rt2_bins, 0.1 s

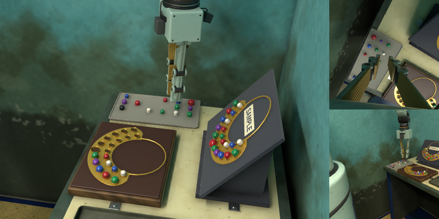R 837 454 88, -1 -2 -100, 37 -93 1, 27. Camera 933 -467 639, -11 83 -55, 99 15 3

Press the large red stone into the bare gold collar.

0 138 143 123 128 128 140 215
